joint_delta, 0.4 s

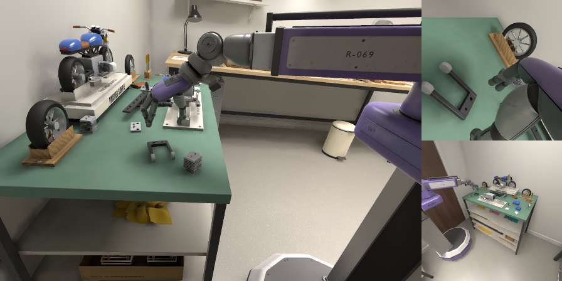R joints 24 83 28 22 -49 -54, 629 -195 941, 8 -19 -98, 96 29 2, 72, tips 15 4 122, 24 91 123, 6 91 123, -8 31 78, -18 32 70. Torso joints 701. Base. Camera 566 376 1201, -11 -87 -48, -99 7 11

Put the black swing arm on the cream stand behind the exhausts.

R484499504480501518499t500501500i500500500m500500501r500500500l500500500 B500500500
